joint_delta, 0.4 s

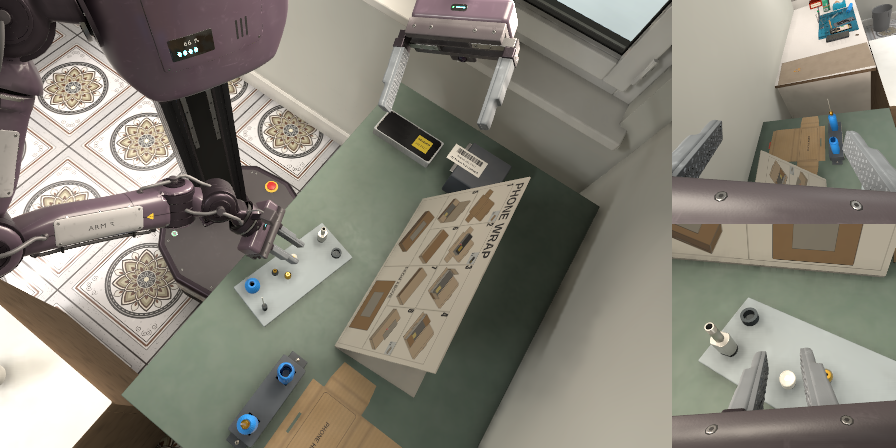R joints 37 41 -107 111 24 -40 -131, 354 19 61, 56 49 -67, 66 -75 0, 29. L joints 46 74 -2 136 -64 13 -99, 439 141 567, 58 -69 -42, -81 -43 -41, 110. Torso joints 802. Base. Camera 635 -167 974, -29 30 -91, 53 84 10

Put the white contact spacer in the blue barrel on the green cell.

R491492494480517510495500 L501500499500500499500500 B500500500
